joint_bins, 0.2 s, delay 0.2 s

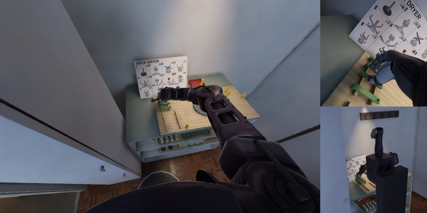R joints 71 22 -111 60 44 -36 73, 629 -119 81, 0 0 -100, 100 -1 0, 20, tips 12 23 104, 20 56 106, 6 56 105, -8 34 55, -18 33 50. Torso joints 895. Base. Camera 124 -17 708, 59 -12 -80, -20 -98 0

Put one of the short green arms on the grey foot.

122 123 126 115 129 136 127 63 128 128 128 128 128 128 128 128 128 128 128 128 128 128 128 128 128 128 128
